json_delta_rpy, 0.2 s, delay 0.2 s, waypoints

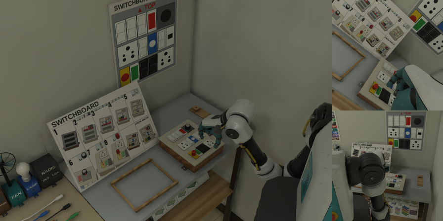R 369 -290 185, 2 0 -100, 89 -45 2, 32, tips 15 14 124, 15 80 125, 6 44 74, -10 40 66, -22 39 60. Base. Camera 237 612 1051, 25 -74 -63, -95 -32 0

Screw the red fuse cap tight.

{"done": true}
